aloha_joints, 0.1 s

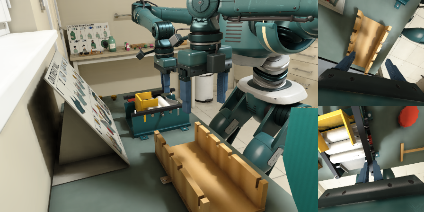R joints 99 22 -102 116 -87 79 -88, 346 -30 100, 0 0 -100, 2 -100 0, 13. L joints 123 72 -115 120 -79 91 -34, 373 322 179, 0 1 -100, -98 -19 0, 87. Torso joints 300. Base. Camera 614 769 384, -26 -88 -38, -95 31 -6
[2.143, 1.264, -2.007, 2.088, -1.376, 1.594, -0.592, 0.79, 1.719, 0.381, -1.775, 2.029, -1.512, 1.375, -1.530, 0.12, 0.300, 0.000, 0.000, 0.000]

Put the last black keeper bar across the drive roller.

[2.143, 1.264, -2.007, 2.088, -1.376, 1.594, -0.592, 0.79, 1.712, 0.380, -1.782, 2.029, -1.523, 1.369, -1.528, 0.00, 0.300, 0.000, 0.000, 0.000]
